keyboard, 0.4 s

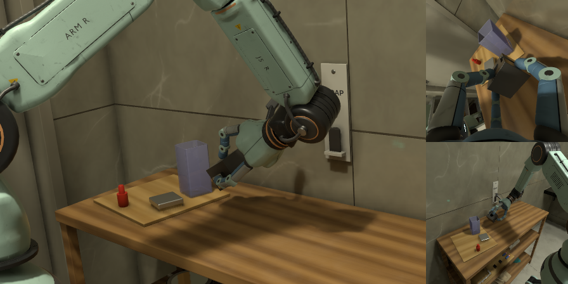R -5 338 1133, -59 46 67, 47 86 -18, 52, tips 0 -13 143, 40 20 146, -40 20 146. Base. Camera 448, -2 25 97, 100 10 0

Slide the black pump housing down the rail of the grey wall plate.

> d11 f40 s13 k2 e5 j11 x15 thumb 0 0 1
